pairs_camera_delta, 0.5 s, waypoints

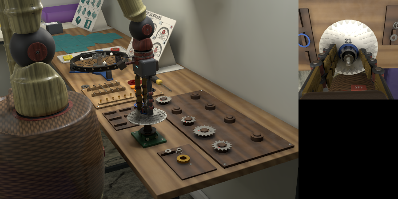R -10 24 1414, 5 92 38, 41 32 -85, 49. Camera 1487, -6 -92 -38

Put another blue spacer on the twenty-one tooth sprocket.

position x=-1 y=-24 z=-10 grip=+4
